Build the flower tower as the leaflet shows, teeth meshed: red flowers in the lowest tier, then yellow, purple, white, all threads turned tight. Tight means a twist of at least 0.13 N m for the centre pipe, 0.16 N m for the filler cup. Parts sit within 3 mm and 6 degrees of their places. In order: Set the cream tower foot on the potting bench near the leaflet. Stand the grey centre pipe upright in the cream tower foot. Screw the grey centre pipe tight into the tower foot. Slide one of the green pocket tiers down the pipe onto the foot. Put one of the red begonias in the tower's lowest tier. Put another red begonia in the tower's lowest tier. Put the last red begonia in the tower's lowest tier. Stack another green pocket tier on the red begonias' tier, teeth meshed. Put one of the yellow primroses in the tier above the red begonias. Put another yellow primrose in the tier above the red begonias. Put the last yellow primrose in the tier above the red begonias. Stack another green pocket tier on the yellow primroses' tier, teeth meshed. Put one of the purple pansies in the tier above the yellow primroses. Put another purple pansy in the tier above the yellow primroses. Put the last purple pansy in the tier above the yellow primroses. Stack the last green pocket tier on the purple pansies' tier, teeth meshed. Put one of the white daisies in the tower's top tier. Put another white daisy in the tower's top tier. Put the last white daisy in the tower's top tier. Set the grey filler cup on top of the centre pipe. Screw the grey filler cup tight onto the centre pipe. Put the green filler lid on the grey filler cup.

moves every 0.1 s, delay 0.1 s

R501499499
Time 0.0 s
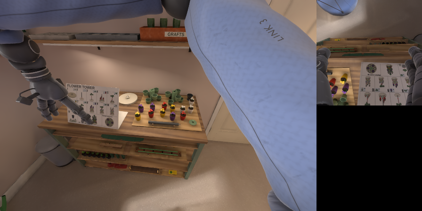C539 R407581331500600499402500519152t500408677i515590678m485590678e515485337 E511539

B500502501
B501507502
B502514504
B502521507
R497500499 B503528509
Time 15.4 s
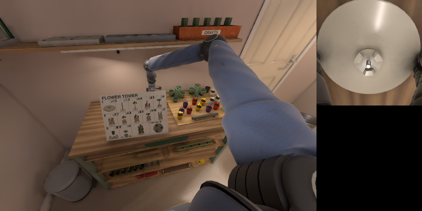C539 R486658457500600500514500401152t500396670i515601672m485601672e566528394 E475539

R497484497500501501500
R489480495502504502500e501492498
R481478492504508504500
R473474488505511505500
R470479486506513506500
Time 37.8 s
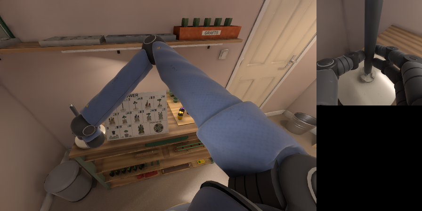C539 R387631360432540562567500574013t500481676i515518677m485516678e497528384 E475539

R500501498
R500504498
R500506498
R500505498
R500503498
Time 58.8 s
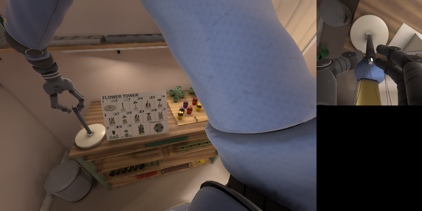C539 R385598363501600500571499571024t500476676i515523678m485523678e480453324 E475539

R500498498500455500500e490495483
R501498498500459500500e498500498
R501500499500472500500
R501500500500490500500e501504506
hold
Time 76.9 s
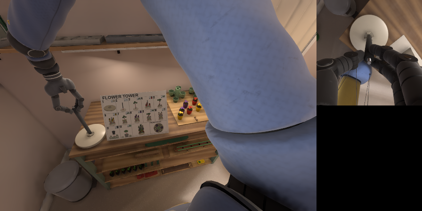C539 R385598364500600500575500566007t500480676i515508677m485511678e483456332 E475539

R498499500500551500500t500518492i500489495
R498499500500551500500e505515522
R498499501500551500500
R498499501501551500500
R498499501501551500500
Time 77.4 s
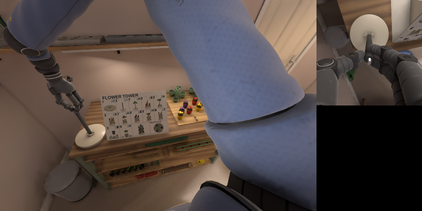C539 R385599364500600499599499484006t500481676i515508677m485511679e487462342 E475539

R499499501501552501500
R499499501501551501500e505519521
R499499502500551500500
R500499501500552500500e502520518
R500500501501551500500
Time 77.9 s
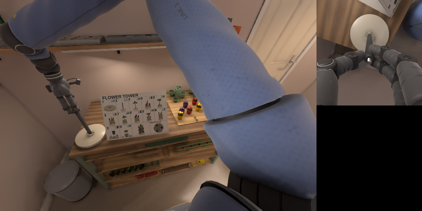C539 R385598364500600499532499405006t500481676i515508677m485511679e491474356 E475539

R500500501501551500500m500482492
R501499502501550500500e501519515
R501499502501549500500
R501500501501548500500e499518512
R501500500500546500500
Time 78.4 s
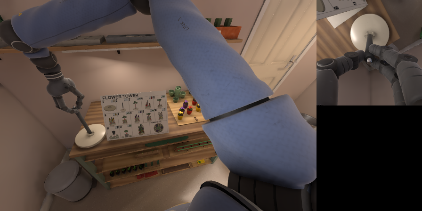C539 R385599364499600499449499414006t500481676i515508677m485512679e493482363 E475539

R501500501500529499500
R502499500500510499500
Rt500516493i500491496m500480491
R502499499501501499500
hold
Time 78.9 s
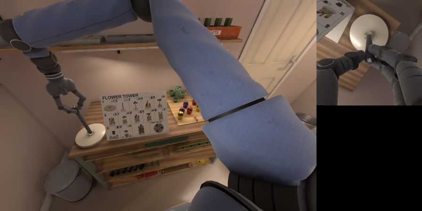C539 R385599364499600500423499436006t500481676i515507677m485512679e494487366 E475539

R502499499500502500500e498497497
R502499499500512500500e498491493
R502500498500524499500
R502500499500528499500e498508504
R502501499500528500500i500494497m500477490e498501500
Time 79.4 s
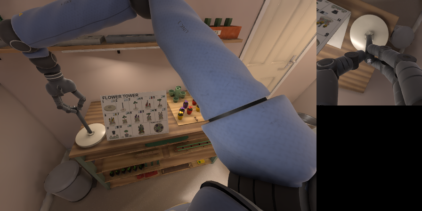C539 R385599364500600500408499461005t500482675i515505676m485514679e494486365 E475539

R502500499501529500500e498497497
R502500499500530499500e498503500
R502500499500529499500i500497499m500474489e498507503
R502500499500527500500e498498498
R502500499500517500500i500499500m500473487
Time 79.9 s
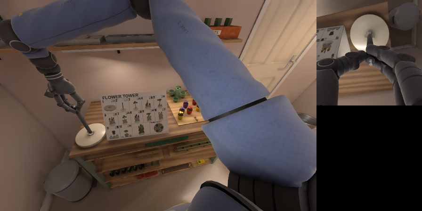C539 R386599364499600500401499514002t500484675i515502675m485516680e494484364 E475539

Ri500501500
Rt500513495m500475489
R502499500500501499500i500502501m500474488
Rt500510496m500479491
Rt500503499i500501500m500492498
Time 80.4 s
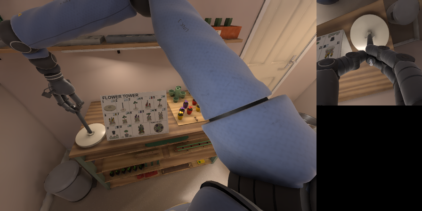C539 R386599364500600500402500518003t500484675i515502675m485517680e493484364 E475539

R502499500500500500500t500499500m500499500
R501499500500499500500t500497500i500502500m500501500
R501498500500498499500t500496500i500503500m500502499
R501496500500497499500t500495500i500504500m500502499e497496496
R500492500500497500500t500487501i500523501m500511498
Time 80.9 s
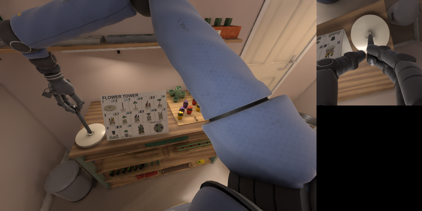C539 R386599364500600500401500515011t500480675i515505676m485522680e493483363 E475539

R501480500t500480501i500535501m500516497
R506470502500498501500t500496501i500523502m500504498
R518470503501494501500t500495501i500514501m500504500
R530473505501491502500t500491500i500508501m500507500e536480502
R540477506501490503500t500491500i500506501m500508500
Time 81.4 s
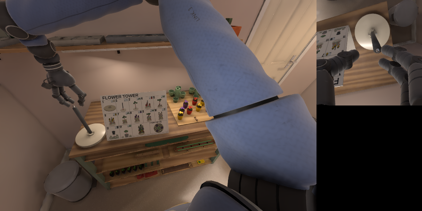C539 R392587365498600501400498508044t500467677i515534677m485532678e500477362 E475539

R546482507502490503500t500496500m500505500
R549491508502491502500e552492510
R549498507502493501500e550495509
R549503506502494501500e549499509
R549506505503495501500e549502509
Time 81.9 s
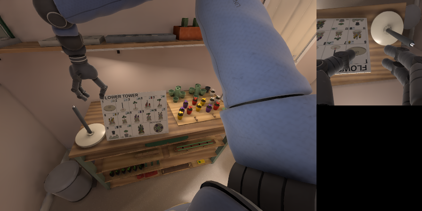C539 R420582370492600505401492490056t500460677i515539678m485538678e534469367 E475539

R551507505503496500500e549503507
R551507505503496500500e549504505
R551507505503496501500e551506503
R551507505503496501500e553507502
R550507505503495500500e552509501
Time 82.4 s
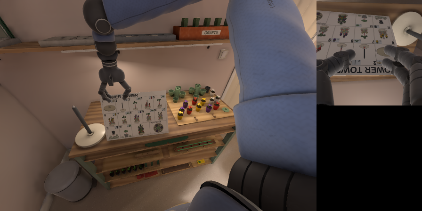C539 R446586374489599510402490482056t500460677i515539678m485538678e558470369 E475539

R550507506503495500500e552511499
R550508506503496500500e553513497
R550508506503496500500e554515495
R549508506503496500500e554517493
R550509507503496500500e556520491
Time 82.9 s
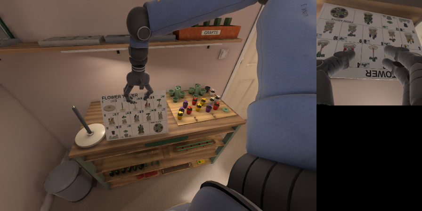C539 R477591378485598515404490472056t500460677i515539678m485538678e594478367 E475539

R551509507504496500500e557523489
R551509508504495500500e557526487
R550510508504495500500e557529485
R549511508504496500500e556533482
R550510508504496500500e556537479
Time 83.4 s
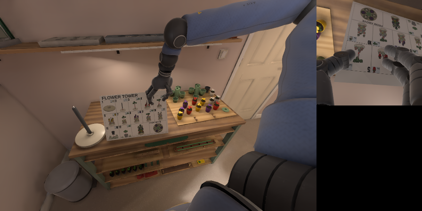C539 R502597383482596520407490464056t500460677i515539678m485538678e620489361 E475539

R548509509504496500500e553541478
R546510512504496500500e550542476
R541510515504497500500
R536509521504497499500
R530510525504497499500
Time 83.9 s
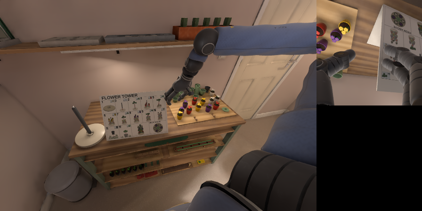C539 R527603391478594525411491456056t500460677i515539678m485538678e648511348 E475539

R526510531504498499500e522529487
R521509535504498500500e514520490
R515508541504498500500e507513496
R510508545504499500500e500510503
R507508548504499500500e496507507
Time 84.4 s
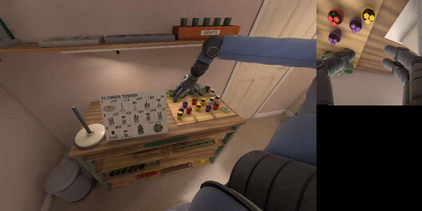C539 R539609412477593529413494451056t500460677i515539678m485538678e657524343 E475539

R506508549504499500500e494502508
R506507550505499500500e492500509
R505507550505499500500e491500511
R505507551505499501500e489500512
R505507551505499501500e488500513
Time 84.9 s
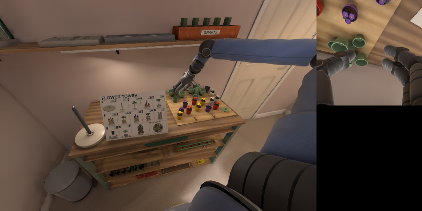C539 R543615439476591534415497448056t500460677i515539678m485538678e653524348 E475539

R505507550505499500500e486500515
R504507549504499500500e484499516
R503506546504499501500e485501515
R503504541504499501500e487502513
R502502528504499500500e492508510
